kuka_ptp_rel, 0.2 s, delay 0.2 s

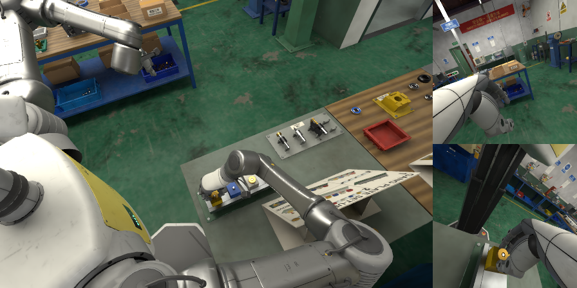R joints 62 45 -87 107 -75 58 100, 355 -56 105, 0 -1 -100, -78 63 -1, 21, tips 15 32 134, 25 69 135, 7 68 135, -11 47 60. L joints 99 89 -97 133 -125 101 -40, 499 421 360, 35 15 -93, -25 -94 -24, 33, tips 15 -26 134, 26 -75 135, 7 -75 135, -11 -43 71. Torso joints 839. Base. Camera 216 -300 880, 33 44 -84, 71 -70 -9

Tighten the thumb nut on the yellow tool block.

R: PTP_REL {A1 0.00, A2 0.05, A3 0.01, A4 0.07, A5 0.00, A6 -0.01, A7 0.01}
R: GRIP(23.4)
R: SET_thumb({thumb_x 0.0, thumb_y -1.6, thumb_z 0.0})
R: SET_index({index_x 0.1, index_y 1.0, index_z 0.0})
R: SET_middle({middle_x 0.0, middle_y 1.1, middle_z 0.0})
L: PTP_REL {A1 0.01, A2 -0.04, A3 0.01, A4 0.01, A5 0.02, A6 0.05, A7 0.03}
L: GRIP(32.8)
